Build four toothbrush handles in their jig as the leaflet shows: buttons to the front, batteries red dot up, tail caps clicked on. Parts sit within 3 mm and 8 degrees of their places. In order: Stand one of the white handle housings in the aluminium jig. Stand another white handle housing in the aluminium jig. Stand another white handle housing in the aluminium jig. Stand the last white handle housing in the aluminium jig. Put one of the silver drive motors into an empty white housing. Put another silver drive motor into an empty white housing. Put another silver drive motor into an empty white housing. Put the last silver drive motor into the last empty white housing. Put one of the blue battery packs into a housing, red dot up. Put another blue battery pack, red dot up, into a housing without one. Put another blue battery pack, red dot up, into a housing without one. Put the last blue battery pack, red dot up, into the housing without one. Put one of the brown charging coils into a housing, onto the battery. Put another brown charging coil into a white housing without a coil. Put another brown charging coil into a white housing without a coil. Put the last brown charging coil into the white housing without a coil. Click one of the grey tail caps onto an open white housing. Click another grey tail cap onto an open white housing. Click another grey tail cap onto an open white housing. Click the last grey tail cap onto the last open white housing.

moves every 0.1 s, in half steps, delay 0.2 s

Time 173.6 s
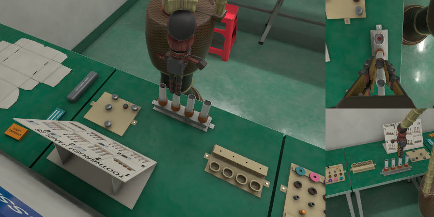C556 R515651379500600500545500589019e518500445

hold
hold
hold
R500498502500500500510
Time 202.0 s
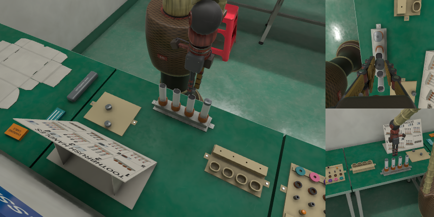C556 R529641372499600501454500411024e524497446

hold
R500502504
hold
hold
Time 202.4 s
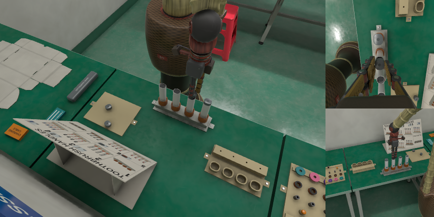C556 R530646372500600500454500411024e524500443

hold
R498500504
R498504504498498500500
R498508504
R500508504
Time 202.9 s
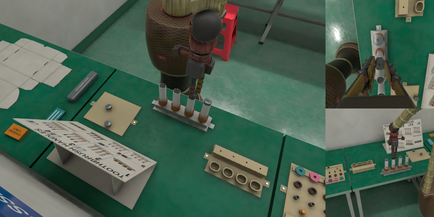C556 R530646371500600500454500411024e524500442

R500508502
R500508502
R500508502
R498508504
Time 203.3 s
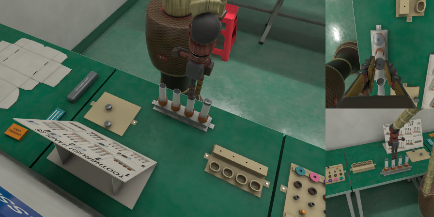C556 R530649372500600500455500411024e525501441

R498508504
R500512504
R500516504
R500520504
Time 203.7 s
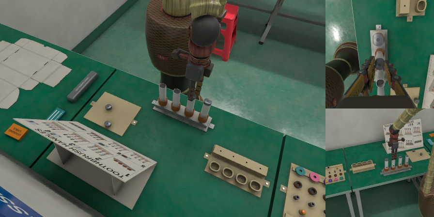C556 R530650371500600499455499411024e525502440

hold
hold
R498514506
R498510506
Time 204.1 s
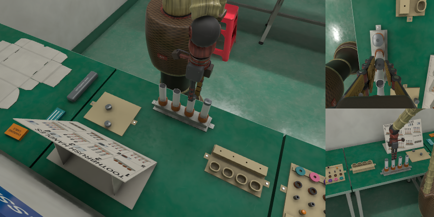C556 R530650371500600500455500411024e525502439

R500506506
R500502506
R500500506
hold
hold
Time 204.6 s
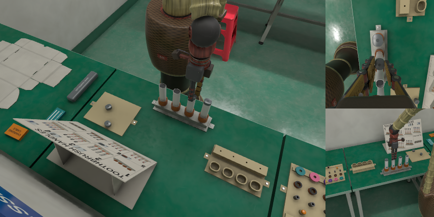C556 R530650371500600500455500411024e525502440

R500496504
hold
hold
hold
R498496504500500500510
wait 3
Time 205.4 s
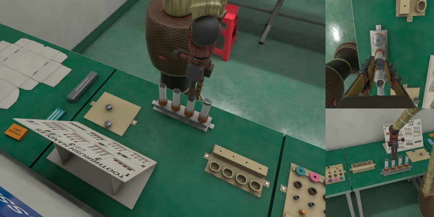C556 R530650371500600500455500411024e525502440

hold
R500496502
hold
hold
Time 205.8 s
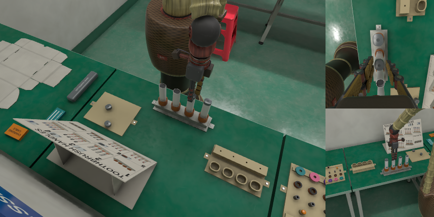C556 R530650371500600500455500411034e525502440

R500494504
R498486504
R494474504
R486460502
R468458500
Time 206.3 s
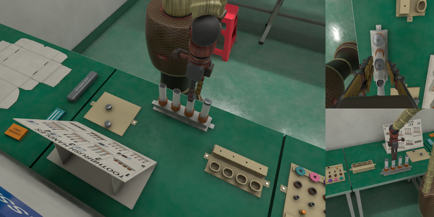C556 R530649371500600500455500411034e525501441

R440470495500502500500
R414488493500504500500
R396506488500506500500
R386518488500506500500
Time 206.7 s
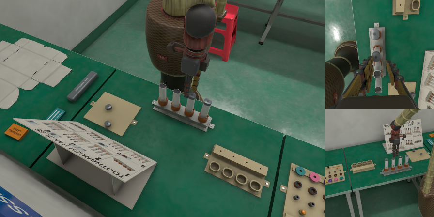C556 R524642371500600499454499411034e521498445

R384526488500508500500
R386530488500508502500
R388532490500508502500
R388534490500506502500
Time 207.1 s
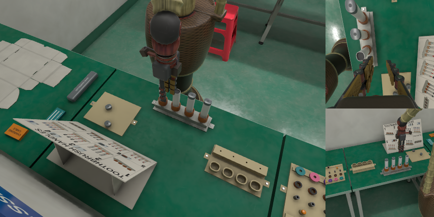C556 R502646368501600500451500413034e512501440

R386536490498506502500
R388536488498508504500
R388538488500508504500
R390540488500508502500
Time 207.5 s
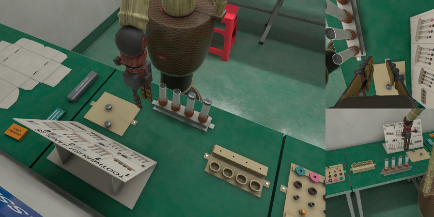C556 R476654365501600500446501416034e497510432

R392546490498508502500
R396550490498506502500
R404556493500506502500
R422560493
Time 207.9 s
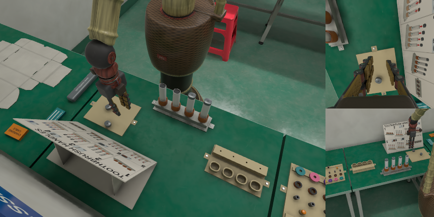C556 R456662362501600500441501419034e487517428

R448560495
R472552498498502504500
R488538502
R498522502498500502500
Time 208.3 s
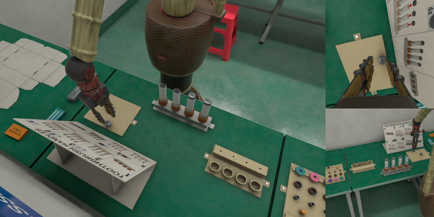C556 R440674360501600501439502421034e476529422

hold
hold
hold
R500504504
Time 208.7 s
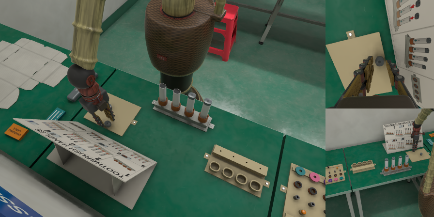C556 R438680360500600500439500421034e475533420

R500512504
R500520504
R498524502
R500520502
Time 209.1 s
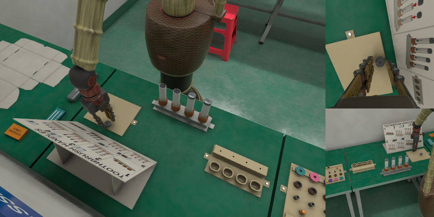C556 R438682360500600500439500421034e474533420

R500512502
hold
hold
R500496504500498500479
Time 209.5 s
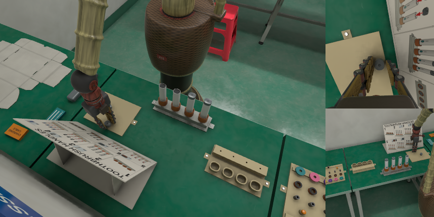C556 R438686360500600500439500421034e473537419

hold
hold
hold
hold
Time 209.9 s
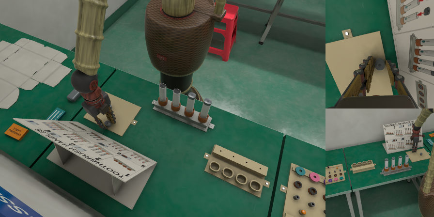C556 R438686360500600500440500420034e473537419

hold
hold
hold
hold
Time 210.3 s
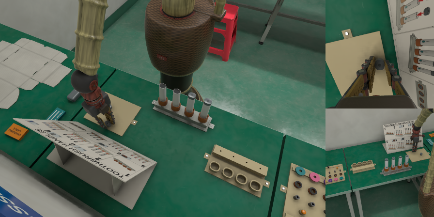C556 R438686360500600500440500420025e473537419

hold
hold
hold
R500486502
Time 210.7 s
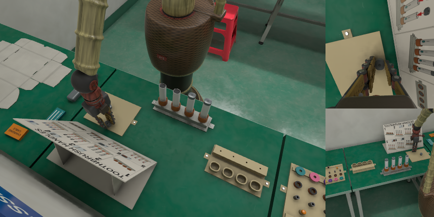C556 R438686360500600500440500420024e473537419

R504474502
R516452504
R532436510
R554424515500496500500
R576422521500494500500
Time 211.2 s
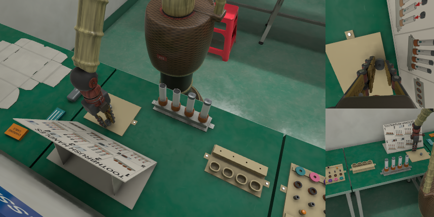C556 R440682360500600500440500420024e475533420

R590426523500492500500
R596430523500492498500
R598436525502492498500
R600440525502492498500
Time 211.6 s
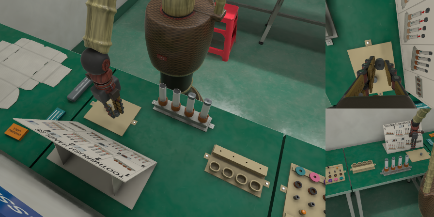C556 R453667364499600499442499418024e486519427

R602442527502492498500
R602444527502492498500
R604444528502492498500
R604446528500492498500
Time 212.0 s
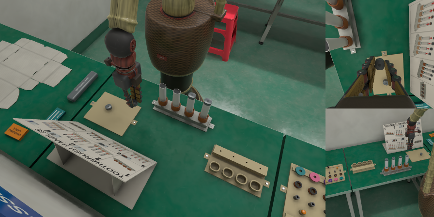C556 R474655369499600499447499415024e498508435

R606448528500492496500
R604454528502492496500
R596468525502492498500
R586484523
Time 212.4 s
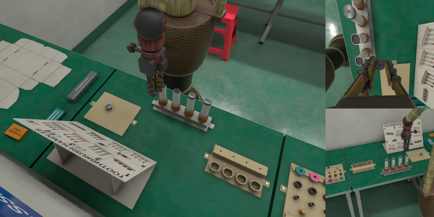C556 R495645374499600499452499412024e510499445

R564506517500496498500
R540522513
R518528506
R506522504
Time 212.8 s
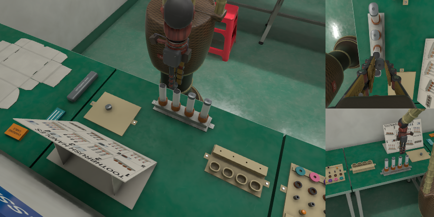C556 R513641378499600500455499411024e517496450

R500510502
hold
R500496504
hold
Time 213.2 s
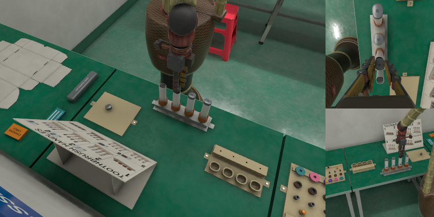C556 R515646379500600500456500410024e518498448

hold
hold
hold
R498496502
hold
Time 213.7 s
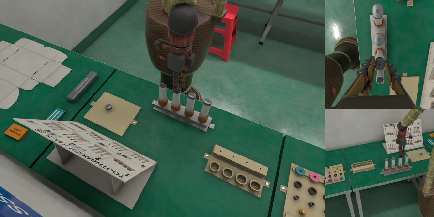C556 R515646379500600500456500410024e518498448

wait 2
R500500504
R498504504
R498508504
R498508504500502498500
R500508504
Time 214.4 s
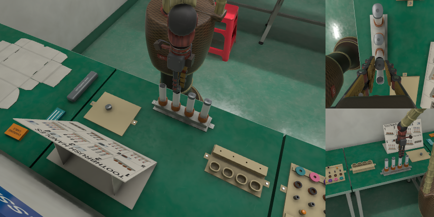C556 R515647379500600500456500410024e518498447

R500508504
R500508504
R500508502
R498508502
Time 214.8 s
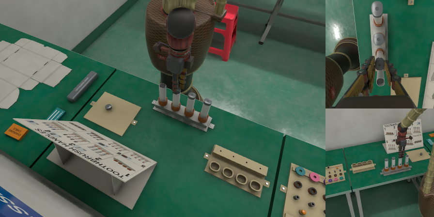C556 R515649379501600500455500411024e518499446

R498508504
R500514504
R500518504
R500518504
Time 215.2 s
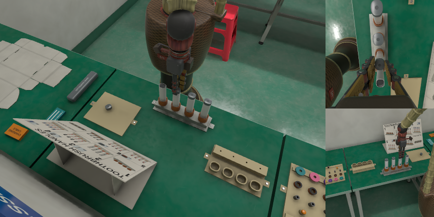C556 R515650379501600500455500411024e518500445

hold
R500516506
R500512506
R500506506
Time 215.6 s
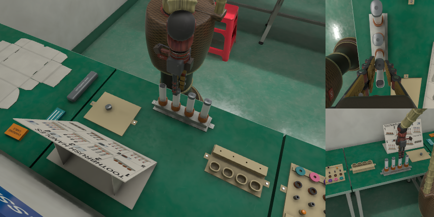C556 R515651379501600500455500411024e518500444

R500502506
R500500506
hold
hold
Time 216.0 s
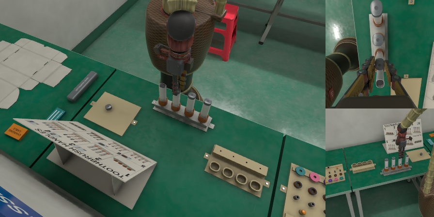C556 R515651379501600500455500411024e518500444

R500496504
hold
hold
hold
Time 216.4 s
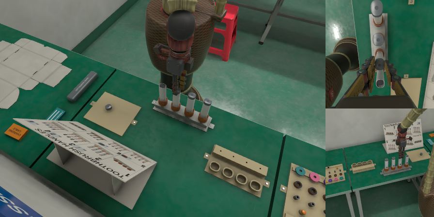C556 R515651379501600500455500411024e518500445

R498496504500500500510
hold
hold
R500496502
hold
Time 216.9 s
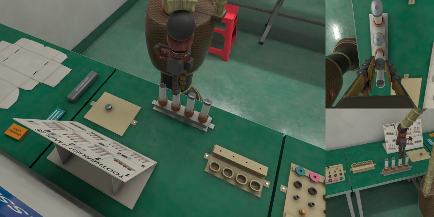C556 R515651379501600500455500411026e518500445

hold
R500494502
R498486504
R494474504
R486460506500502500500
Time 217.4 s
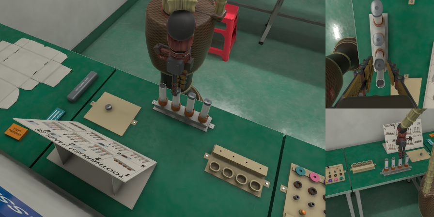C556 R515650379501600500455500411034e518500445

R468458506500510500500
R440472505500526500500
R414494507500546500500
R396512506502570500500
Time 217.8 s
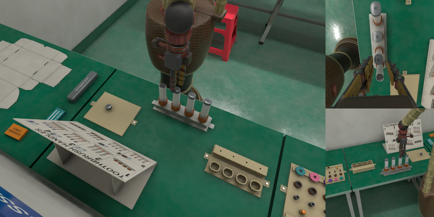C556 R512644379501600500453500412034e517497449

R388524506502586500500
R386530508500594502500
R388536510500596502500
R388538508500596502500
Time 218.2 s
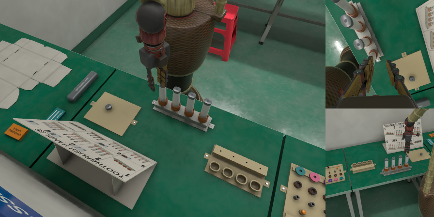C556 R492646380502600500419501441034e508498448

R388542508502594502500
R390542508502594504500
R392546508500594504500
R394550508500594504500
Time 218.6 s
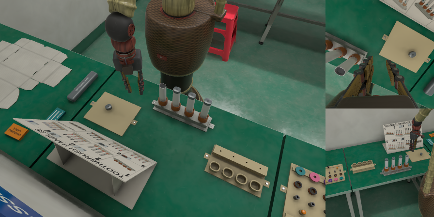C556 R469654381502600500400502504034e496504442

R398556509500590502500
R406560507500582502500
R422564507500566504500
R448562505500542504500
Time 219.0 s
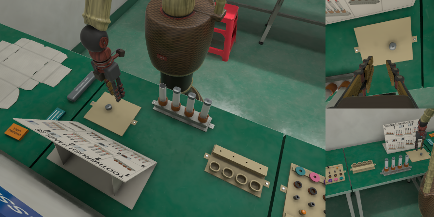C556 R448664382501600500423501564034e482513437

R474554504500520502500
R492538502
R500522502
hold
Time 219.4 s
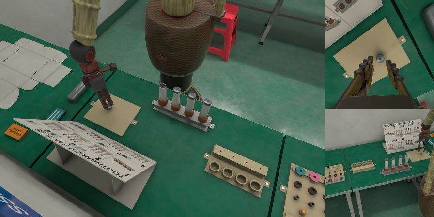C556 R435678383501600500448500586034e472525432

hold
hold
hold
hold
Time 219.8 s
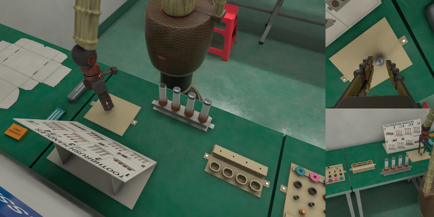C556 R435680383500600500448500586034e471525432

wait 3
R502504502500498502500
R500510502
R502520502500498500500
R500522502498498500500
